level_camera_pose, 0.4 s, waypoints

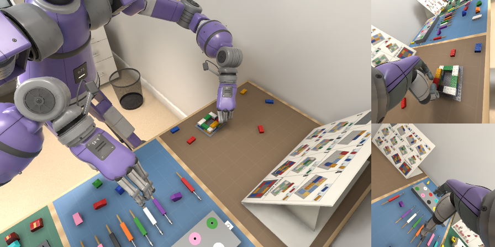R -140 430 231, 0 100 0, 85 0 -52, 96, tips 15 -12 123, 21 106 124, 4 106 125, -13 107 122. L 111 619 574, 1 100 1, 10 -1 100, 4, tips 18 -33 106, 18 -61 107, 6 -43 74, -10 -40 66. Base. Camera 655, -3 75 67, 100 4 0
R465608308500600500585500448096t500500500i500500500m500500500r500500500 L528655393501600501510499600004t500500500i500500500m500500500r500500500 B500500500

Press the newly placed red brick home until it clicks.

L527654393500600500570500571003t500498500i500501500r499500500
